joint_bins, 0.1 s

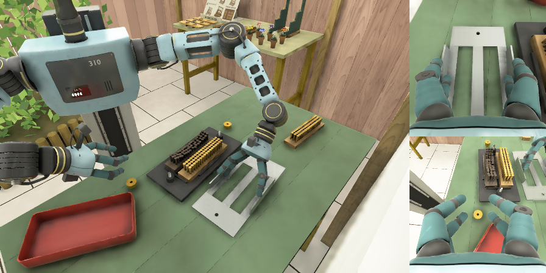R joints 67 31 -62 95 115 -79 31, 408 31 135, -38 69 -62, 88 48 0, 38, tips 19 -27 131, 19 27 131, -19 27 131, -19 -27 131. L joints -59 111 31 82 163 -48 -2, 534 354 35, 36 -65 -67, -88 -48 0, 112, tips 19 67 131, 19 -68 131, -19 -60 134, -19 60 134. Torso joints 643. Base. Camera 916 107 582, -72 26 -64, 36 93 -3

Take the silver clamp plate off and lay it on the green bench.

128 128 128 128 128 128 128 85 128 128 128 128 128 128 128 128 128 128 128 128 128 128 128 128 128 128 128 255 128 125 128 128 130 129 128 130 128 128 126 128 128 128 128 128
